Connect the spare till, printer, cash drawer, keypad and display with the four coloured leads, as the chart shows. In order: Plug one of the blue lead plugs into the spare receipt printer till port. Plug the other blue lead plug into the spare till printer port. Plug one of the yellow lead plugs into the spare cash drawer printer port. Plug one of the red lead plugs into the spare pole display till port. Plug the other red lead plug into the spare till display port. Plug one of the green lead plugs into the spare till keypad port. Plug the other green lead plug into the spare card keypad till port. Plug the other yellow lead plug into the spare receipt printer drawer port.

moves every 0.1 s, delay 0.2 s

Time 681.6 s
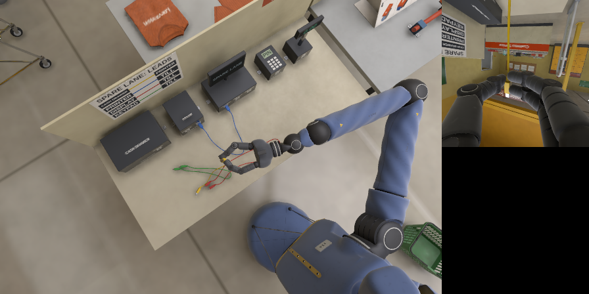C580 R511730273405513473527503404002t500471680i515494666m485498668e691725339

R515443502498499503500e520489493
R515440502e517484492
R514438502e514479491
R513437501e511478491
R512439500e508482493
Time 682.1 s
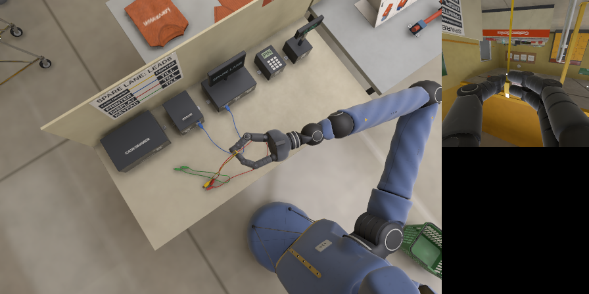C580 R520699276404504471529501404002t500471680i515494666m485498668e702720335

R510443500e505483494
R507453500e504486495
R504467499e503490496
R502481499e503497498
R501491499
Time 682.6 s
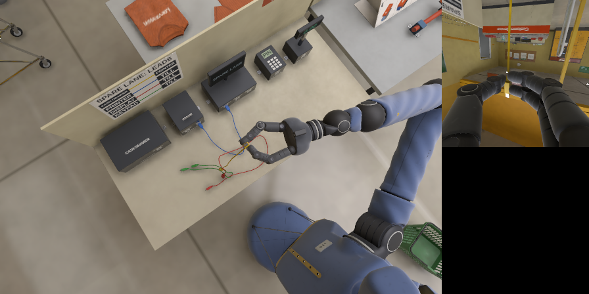C580 R526671276404504471529501404002t500471680i515494666m485498668e704708332

hold
hold
hold
hold
hold
